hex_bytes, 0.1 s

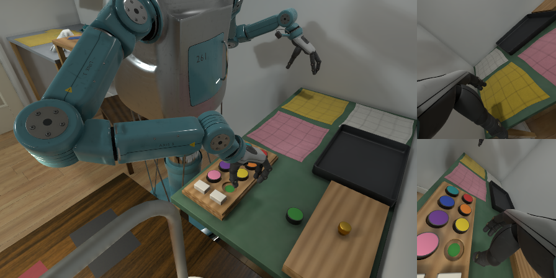R 99 481 457, 0 100 0, 92 0 39, 51, tips 15 14 124, 21 80 126, 4 80 125. L 408 408 1052, 0 100 0, -84 0 54, 96, tips 15 12 123, 21 -106 124, 4 -106 125. Base. Camera 552, 0 60 80, 100 1 0

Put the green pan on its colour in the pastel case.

7478777FA7FF80071B761800800800800800800800800800800800800800800800000800800800800800800800800800800800800
